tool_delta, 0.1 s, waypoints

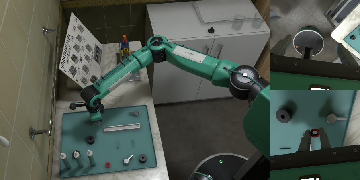R -188 1117 665, -1 100 0, -28 -1 96, 22. L 141 815 173, 0 100 0, -56 0 83, 110. Base. Camera 1175, 0 79 61, 100 0 0

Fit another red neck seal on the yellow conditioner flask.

R445571449500500499490 L499500500500500500500 B500500500
